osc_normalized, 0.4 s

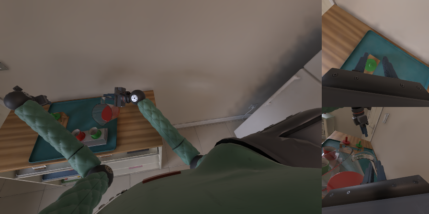R 726 66 209, 55 81 -19, 73 -36 58, 10. L 832 414 188, 57 7 -82, 11 -99 0, 42. Base. Camera 129 -29 824, 53 -24 -82, -41 -91 0

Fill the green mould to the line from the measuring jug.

[0.039, 0.294, 0.027, -0.115, -0.244, -0.063, 1.00, 0.000, 0.005, -0.002, -0.003, -0.001, 0.000, 0.23, 0.000, 0.000, 0.000]
